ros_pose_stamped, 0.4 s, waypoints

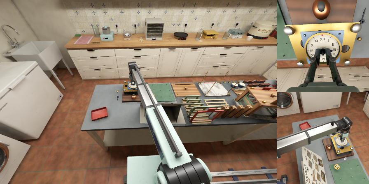R 865 187 128, 0 0 -100, 0 100 0, 17. Base. Head -2 48. Camera 34 167 900, 67 -3 -74, -4 -100 0
pose: {position: {x: 0.8654, y: 0.1873, z: 0.1278}, orientation: {x: 0.001, y: -1.000, z: -0.001, w: 0.000}}
gripper: {position: 0.0166}
base: {forward: 0.0000, left: 0.0000, turn_left: 0.000}
head: {pan: -0.043, tilt: 0.831}

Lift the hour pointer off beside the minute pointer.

pose: {position: {x: 0.8630, y: 0.1944, z: 0.1633}, orientation: {x: 0.000, y: -1.000, z: 0.000, w: 0.000}}
gripper: {position: 0.0000}
base: {forward: 0.0000, left: -0.0007, turn_left: 0.000}
